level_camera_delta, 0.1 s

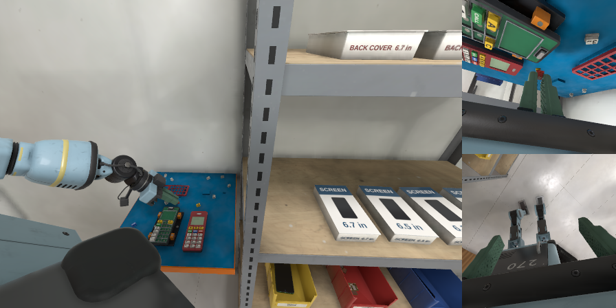R 223 189 -37, 0 100 -1, 78 0 -63, 110. L -201 485 479, 60 78 19, -28 -2 96, 7. Base. Head 39 32. Camera 546, 0 52 85, 100 0 0

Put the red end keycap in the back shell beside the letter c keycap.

R500500500 L496500448500523499498 B500500500
